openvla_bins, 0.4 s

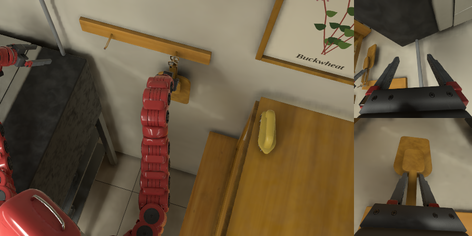R -21 -148 1639, 15 -19 97, -96 -27 10, 33. L -517 -242 1630, 49 -17 86, -71 -66 27, 77. Camera 2834, 2 -40 -92

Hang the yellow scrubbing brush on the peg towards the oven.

125 135 125 128 128 128 133 128 128 128 128 128 128 247
